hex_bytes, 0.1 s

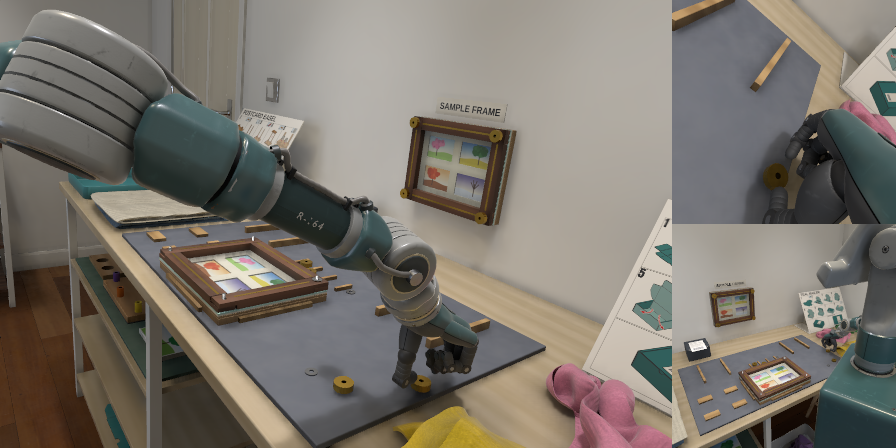R 152 364 571, 0 100 1, 80 -1 60, 18, tips 17 23 106, 17 70 108, 7 43 74, -10 40 66, -21 39 59. Base. Camera 1188, 3 27 96, 100 -10 0

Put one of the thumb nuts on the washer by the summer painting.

8057FE81B800800800CE9800800800800800800800800800800800800800800800800800800
